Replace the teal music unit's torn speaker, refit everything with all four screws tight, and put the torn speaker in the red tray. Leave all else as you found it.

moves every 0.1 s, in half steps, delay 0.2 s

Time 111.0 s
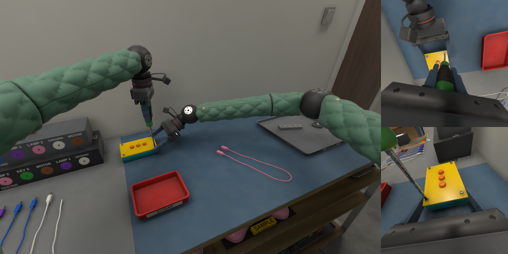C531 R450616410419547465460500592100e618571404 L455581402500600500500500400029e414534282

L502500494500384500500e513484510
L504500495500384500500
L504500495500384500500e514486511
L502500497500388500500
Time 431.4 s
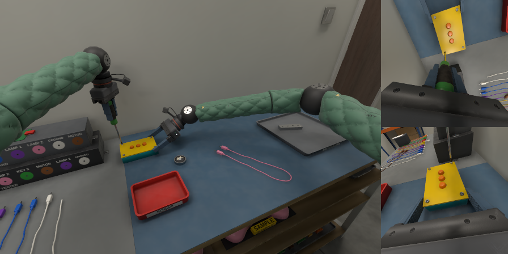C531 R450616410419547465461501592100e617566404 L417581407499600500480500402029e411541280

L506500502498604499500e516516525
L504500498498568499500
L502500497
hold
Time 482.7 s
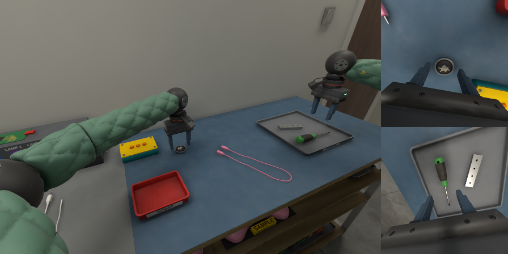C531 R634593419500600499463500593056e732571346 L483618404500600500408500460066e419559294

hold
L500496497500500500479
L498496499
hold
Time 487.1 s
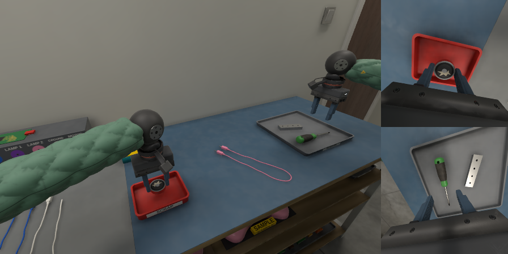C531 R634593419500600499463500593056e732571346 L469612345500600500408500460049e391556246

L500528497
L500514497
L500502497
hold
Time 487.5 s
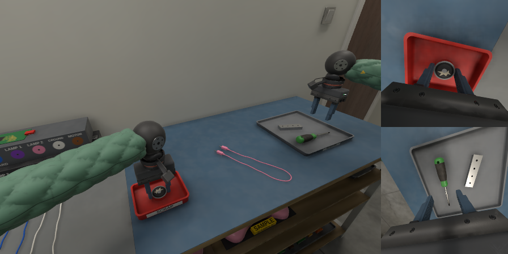C531 R634593420500600499463501593056e732571346 L469620346500600500408500460049e391559247

hold
L500498497500500500508
hold
L500498497500500500510
L500498497500500500503
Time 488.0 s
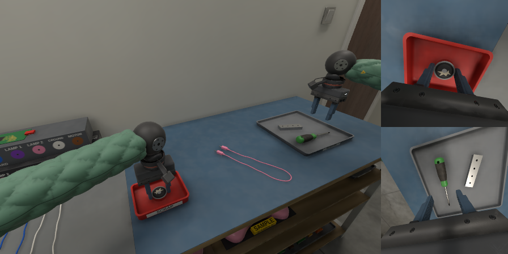C531 R634593419500600499463500593056e732571346 L469620346500600500408500460049e391560247

hold
hold
L500496497500500500514
hold
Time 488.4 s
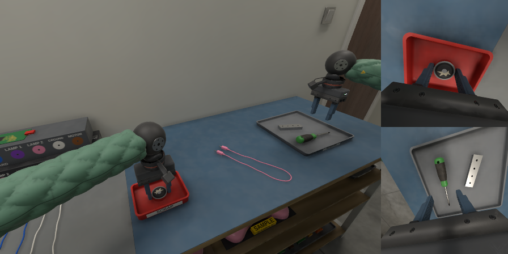C531 R634593419500600499463500593056e732571346 L469621346500600500408500460052e391560247

hold
hold
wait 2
L498476499
L498450499
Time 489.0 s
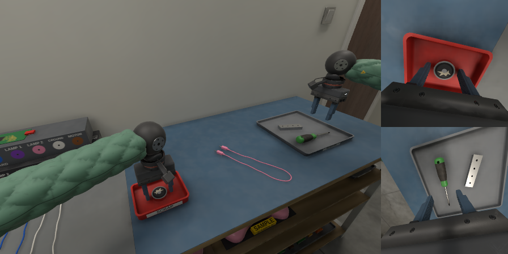C531 R634593419500600499463500593056e732571346 L469620346500600500408500460066e391559247

L500420497
L501404496e506456502
L500394497e509450505
L498396499e509454505
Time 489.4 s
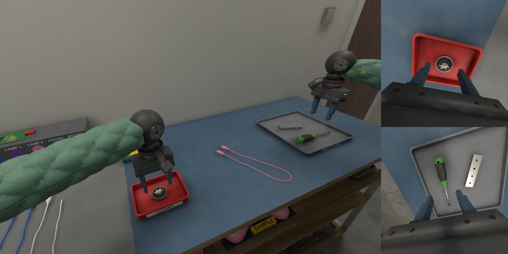C531 R634593419500600499463500593056e732571346 L469609346500600500408500460066e391556246

L498418499e508468506
L500440497e508476509
L500470497
hold
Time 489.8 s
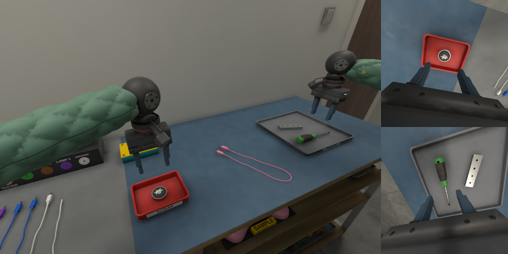C531 R634593419500600499463500593056e732571346 L469590346500600500408500460066e392546246

hold
L500498497
hold
hold
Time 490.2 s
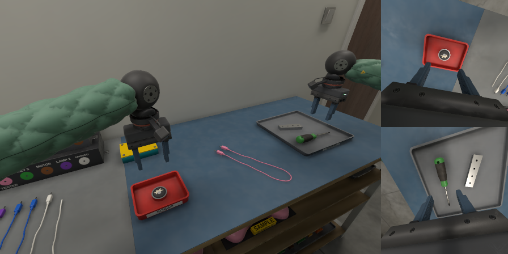C531 R634593419500600499463500593056e732571346 L469588346500600500408500460066e393544246

hold
hold
hold
hold
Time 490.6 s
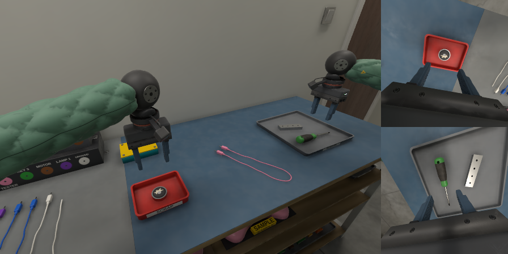C531 R634593419500600499463500593056e732571346 L469588346500600500408500460066e393544246

hold
hold
hold
hold
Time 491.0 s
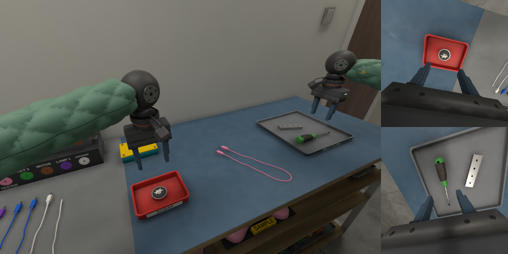C531 R634593419500600499463500593056e732571346 L469588346500600500408500460066e393544246

done
